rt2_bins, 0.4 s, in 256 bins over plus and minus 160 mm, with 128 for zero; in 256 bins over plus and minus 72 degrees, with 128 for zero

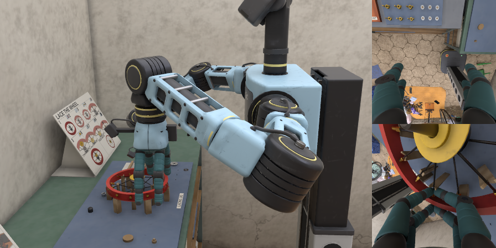R 403 -235 88, -44 25 -86, 56 -67 -48, 0, tips 19 -7 129, 19 6 129, -19 5 129, -19 -5 129. L 332 341 333, 0 0 -100, 0 -100 0, 112, tips 19 66 131, 19 -66 131, -19 -66 131, -19 66 131. Base. Camera 202 1058 683, 8 -95 -30, -100 -8 -2

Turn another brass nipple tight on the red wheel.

0 128 127 127 135 131 131 255 128 128 128 128 128 128 128 128 128 128 128 128 128 128 128 128 128 128 0 128 128 128 128 128 128 128 128 128 128 128 128 128 128 128
